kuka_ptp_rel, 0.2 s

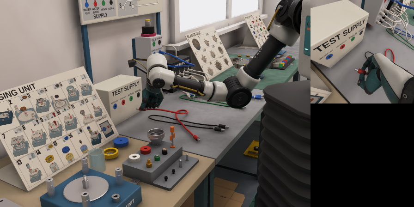R joints 23 19 91 -8 -105 118, 492 -436 71, 42 9 -90, -44 -85 -29, 1, tips 17 35 106, 19 58 108, 6 45 63, -10 43 56, -22 42 50. Torso joints 335. Base. Camera 696 778 548, -19 -92 -34, -97 22 -4

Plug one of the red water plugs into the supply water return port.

PTP_REL {A1 2.63, A2 0.30, A3 -4.68, A4 -0.68, A5 -1.44, A6 10.07}
GRIP(0.0)
